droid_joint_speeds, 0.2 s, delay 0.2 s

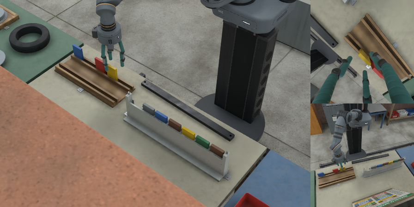R joints 13 23 58 78 -13 52 39, 571 -303 907, 0 1 -100, 100 0 0, 68. Torso joints 843. Base. Camera 1608 839 2254, -52 -45 -73, -64 77 -2

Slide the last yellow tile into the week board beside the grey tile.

[0.00, 0.01, 0.03, 0.00, 0.04, -0.05, -0.01, 0.47, -0.001, 0.000, 0.000, 0.00]
